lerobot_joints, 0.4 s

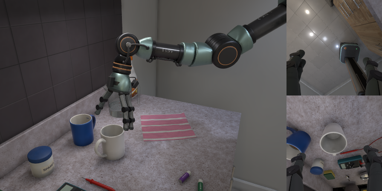R joints 49 14 51 -159 86 52, 703 -334 143, 28 16 -95, -50 87 0, 126, tips 0 -75 146, 12 74 147, -12 74 147. L joints -19 136 122 -58 50 -62, 411 361 303, 0 0 -100, 0 -100 0, 126, tips 0 75 145, 12 -74 147, -12 -74 147. Torso joints 884. Camera 814 288 495, -30 -86 -40, -94 33 0
{"right_j1.pos": 49.2, "right_j2.pos": 14.3, "right_j3.pos": 50.7, "right_j4.pos": -158.7, "right_j5.pos": 85.9, "right_j6.pos": 51.6, "right_grip.pos": 100, "right_thumb_x.pos": 0.0, "right_thumb_y.pos": -75.0, "right_thumb_z.pos": 145.9, "right_index_x.pos": 11.5, "right_index_y.pos": 73.9, "right_index_z.pos": 146.8, "right_middle_x.pos": -11.5, "right_middle_y.pos": 74.1, "right_middle_z.pos": 146.9, "left_j1.pos": -18.9, "left_j2.pos": 136.1, "left_j3.pos": 122.1, "left_j4.pos": -58.3, "left_j5.pos": 50.4, "left_j6.pos": -61.5, "left_grip.pos": 100, "left_thumb_x.pos": 0.0, "left_thumb_y.pos": 75.1, "left_thumb_z.pos": 145.4, "left_index_x.pos": 11.5, "left_index_y.pos": -74.1, "left_index_z.pos": 146.5, "left_middle_x.pos": -11.5, "left_middle_y.pos": -74.1, "left_middle_z.pos": 146.5, "t1.pos": 883.9}

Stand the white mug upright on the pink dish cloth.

{"right_j1.pos": 49.1, "right_j2.pos": 14.1, "right_j3.pos": 49.2, "right_j4.pos": -158.9, "right_j5.pos": 84.4, "right_j6.pos": 51.3, "right_grip.pos": 85, "right_thumb_x.pos": 0.0, "right_thumb_y.pos": -62.3, "right_thumb_z.pos": 145.6, "right_index_x.pos": 11.5, "right_index_y.pos": 60.6, "right_index_z.pos": 146.5, "right_middle_x.pos": -11.5, "right_middle_y.pos": 61.3, "right_middle_z.pos": 146.7, "left_j1.pos": -18.9, "left_j2.pos": 136.2, "left_j3.pos": 122.1, "left_j4.pos": -58.2, "left_j5.pos": 50.4, "left_j6.pos": -61.6, "left_grip.pos": 100, "left_thumb_x.pos": 0.0, "left_thumb_y.pos": 75.1, "left_thumb_z.pos": 145.4, "left_index_x.pos": 11.5, "left_index_y.pos": -74.1, "left_index_z.pos": 146.5, "left_middle_x.pos": -11.5, "left_middle_y.pos": -74.1, "left_middle_z.pos": 146.5, "t1.pos": 883.9}
